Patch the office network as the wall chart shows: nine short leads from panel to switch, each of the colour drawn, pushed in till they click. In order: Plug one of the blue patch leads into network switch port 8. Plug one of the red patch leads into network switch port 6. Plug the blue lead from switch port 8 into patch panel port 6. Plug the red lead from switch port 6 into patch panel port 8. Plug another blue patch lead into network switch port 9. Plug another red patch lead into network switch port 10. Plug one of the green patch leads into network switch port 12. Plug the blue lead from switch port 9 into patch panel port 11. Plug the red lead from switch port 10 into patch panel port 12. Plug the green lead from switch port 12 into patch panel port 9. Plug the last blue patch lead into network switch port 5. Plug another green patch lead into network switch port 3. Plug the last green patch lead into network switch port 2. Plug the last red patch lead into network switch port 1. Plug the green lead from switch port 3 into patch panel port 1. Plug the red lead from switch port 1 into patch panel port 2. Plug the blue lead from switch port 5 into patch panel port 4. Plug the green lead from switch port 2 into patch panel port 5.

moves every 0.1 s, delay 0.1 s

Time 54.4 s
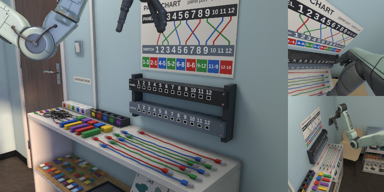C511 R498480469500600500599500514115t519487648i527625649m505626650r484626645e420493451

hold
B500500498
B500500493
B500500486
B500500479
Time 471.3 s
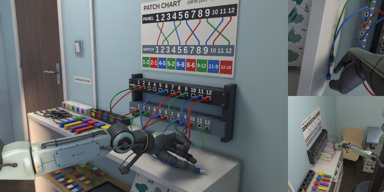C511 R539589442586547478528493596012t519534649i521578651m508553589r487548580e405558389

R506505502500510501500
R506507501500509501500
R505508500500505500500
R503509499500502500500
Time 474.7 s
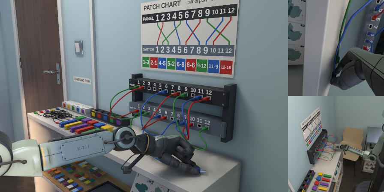C511 R541592442581547466542493591000t519542650i523567652m508554576r487551567e408558391

R473493500
R464495500t501512497i502488497
R458497499498500499500t501514496i502487496
R456497498496499499500t502516495i502486495m500500499r500500499
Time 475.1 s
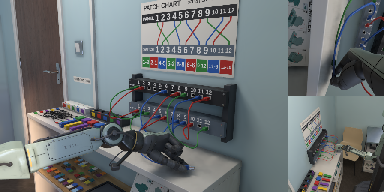C511 R528590442581547466542493591000t519541650i522566651m508554577r487551568e396559386

R457496498491496498500t501517495i502484495
R461495499485494497500t502518494i503483494
R466495505478491497500t502519494i503481493
R469493512474489497500
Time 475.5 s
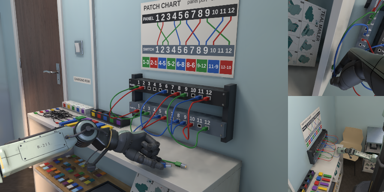C511 R510588441585538465535508593000t519542650i522566651m508554576r487551567e386559377

R469491522474487497500
R467490531475487498500
R465490536476487499500
R464489538477486499500
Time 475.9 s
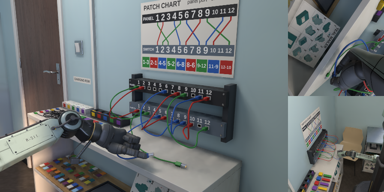C511 R496583452593522470518543589000t519542650i522566651m508554576r487551567e387559376

R466489537478485499500
R469488535478484500500
R475485531478484500500
R481480527479484500500
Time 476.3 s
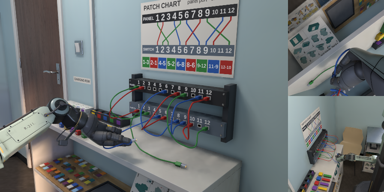C511 R482577468598513486501570572000t519542650i522566651m508554576r487551567e391559381

R487473521480484501500
R493465515481484501500
R499458508483485500500
R505454502484486500500
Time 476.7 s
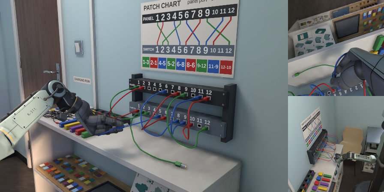C511 R477565477599512507486587546000t519542650i522566651m508554576r487551567e395559390

R512454496486487501500
R519456491488489501500
R523464493491492500500
R524474499493494500500
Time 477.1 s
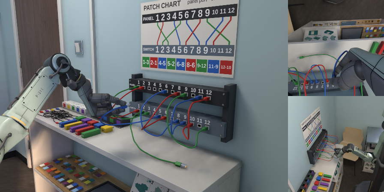C511 R482546475596516522478594525000t519542650i522566651m508554576r487551567e401557400

R521484510496496500500t502517495i503483495m500500499
R518492520t501513496i502488496
R516498528499500499500t501511497i502489497
R514499531i502488496m500500501
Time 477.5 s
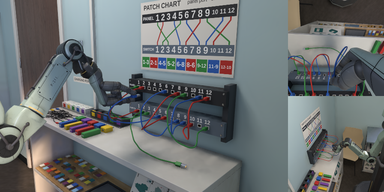C511 R491540481595517526477595519000t519542650i522567651m508554576r487551567e408554410

R513499532t502513497i502486496
R513500532t502515496i502485495
R513500531t502517495i502484495
R513500529t502518494i503482494m500500499
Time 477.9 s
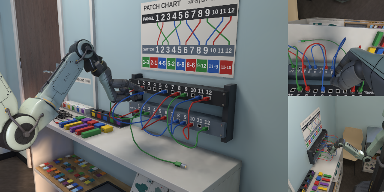C511 R497540495595517526478596519000t519542650i522566651m508554577r487551567e414549420

R512499524t502520494i503481494
R510499518
R507500512
R505500506t503522493i503481493
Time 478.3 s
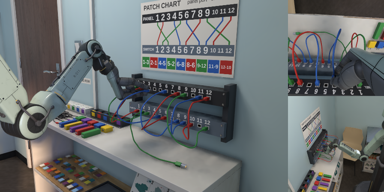C511 R502540504595517526478596519000t518541650i522565651m508554576r487551567e417546426

R503500503
hold
hold
hold
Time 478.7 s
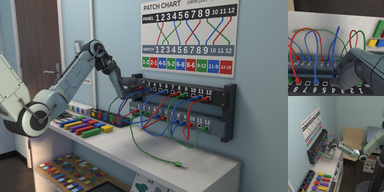C511 R503540506595517526478596519000t518541650i522565651m508554576r487551567e417546427

R502501501500500498500
R503502502500500495500
R503502503501500493500
R503502503501500494500
R502502502500500496500
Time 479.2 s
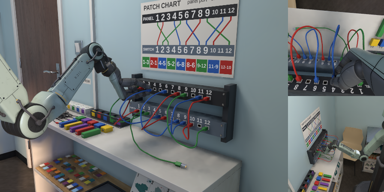C511 R503540506596510528484597519000t518541650i522565651m508554576r487551567e416547425

hold
hold
hold
hold
R501501501
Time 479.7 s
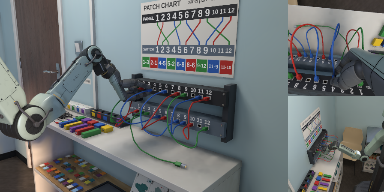C511 R504541506596508528486597519000t518541650i522565651m508554576r487551567e415547424

R502501501
R502501501
R502501502
R503501503
R503500503
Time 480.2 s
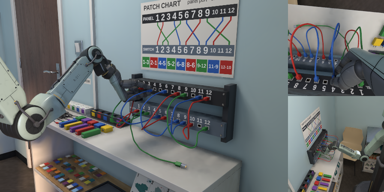C511 R504541507596508528486597519000t518541650i522565651m508554576r487551567e416547425

R503500503
R504500504
R504499504
R503499504
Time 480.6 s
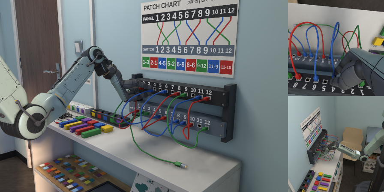C511 R505541508596508528486597518000t518541650i522565651m508554576r486551567e416547425

R504499504
R505499505
hold
hold
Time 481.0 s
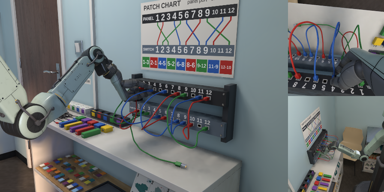C511 R505541508596508528487597518000t518541650i522565651m508554576r486551567e416546426

R505500504
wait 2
R502500502
R500499500
R500499499
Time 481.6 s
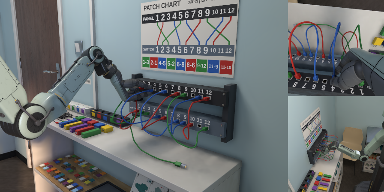C511 R505541508596508528487597518000t518541650i522565651m508554576r486551567e416547425

R499499499
hold
hold
hold
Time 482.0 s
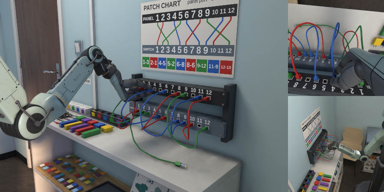C511 R504541507596508528487597519000t518541650i522565651m508554576r486551567e416547425

R501499502
R502499503
R503499503
R503499503
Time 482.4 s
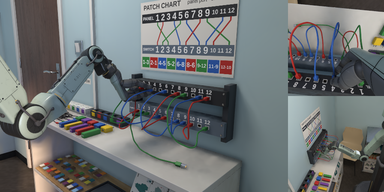C511 R505541508596508528487597518000t518541650i522565651m508554576r486551567e416547425

R503499504
R504499504
hold
hold
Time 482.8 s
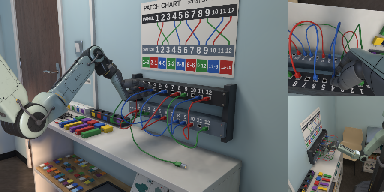C511 R505541508596508529487597518000t518541650i522565651m508554576r486551567e416546426

hold
hold
R503499503501499500500t503524492i504478492
R503499503501497500500t504528491i505474490
R504499503501496500500t504529490i505473489
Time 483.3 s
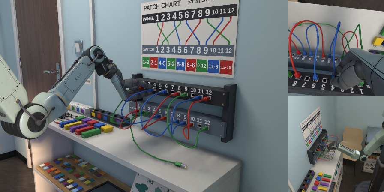C511 R505541509595508531486597518000t518541650i523565651m508554576r486551567e416547425

R505499503501496500500
R505499504501497500500
R505499505500498500500
hold
